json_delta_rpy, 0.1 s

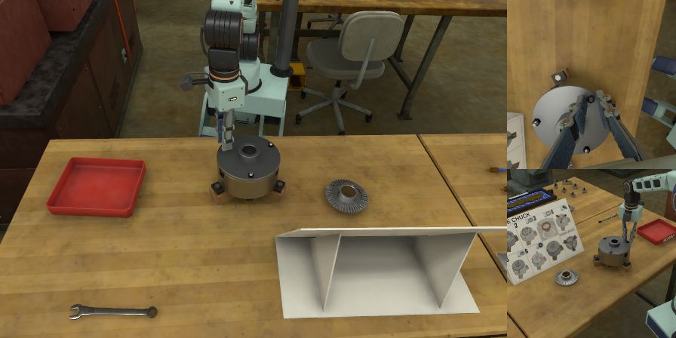R 450 33 1005, 0 0 -100, -83 -55 0, 20. Base. Camera 1079 175 1583, -68 -7 -73, -16 99 6

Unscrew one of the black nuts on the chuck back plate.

{"arm": {"rotation": {"roll": 0.0, "pitch": 0.1, "yaw": -11.9}}}
